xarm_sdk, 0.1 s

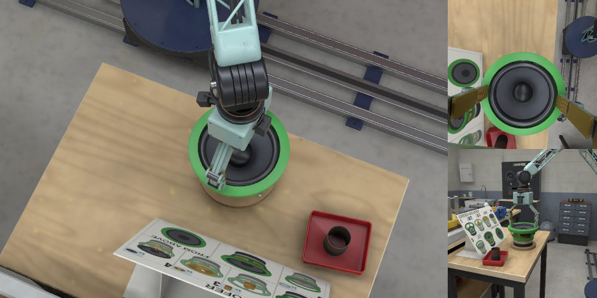R 742 486 149, 0 0 -100, -100 9 0, 176. Camera 1277 687 1661, -32 -14 -94, -39 92 0
arm.set_servo_cartesian([742.1, 486.2, 149.3, 179.9, 0.1, -94.9])
arm.set_gripper_position(850)

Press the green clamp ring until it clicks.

arm.set_servo_cartesian([739.2, 486.9, 163.3, 180.7, 0.1, -94.9])
arm.set_gripper_position(849)
